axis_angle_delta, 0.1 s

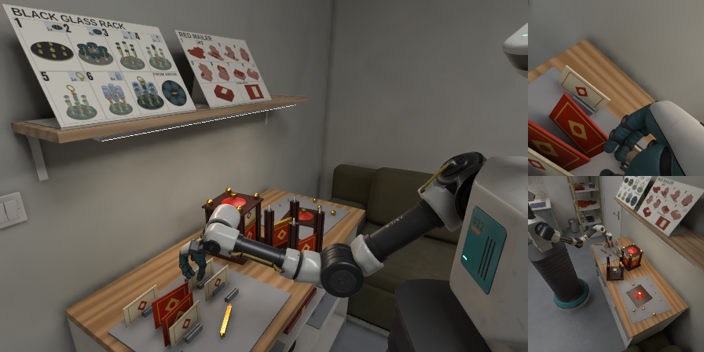R 650 -251 163, 0 0 -100, 94 -33 0, 16, tips 15 31 124, 24 63 125, 6 63 126, -10 40 66, -22 39 60. Base. Camera 346 436 724, 14 -93 -33, -99 -15 0

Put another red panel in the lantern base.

position: 2.3 4.4 -2.2; rotation: 0.01 -0.99 -0.12 0.3; gripper: 1.7; thumb: 0.0 0.0 0.0; index: 0.0 0.1 0.0; middle: 0.1 0.0 0.0; ring: 0.0 0.0 0.0; little: 0.0 0.0 0.0
base: 0.0 0.0 0.0
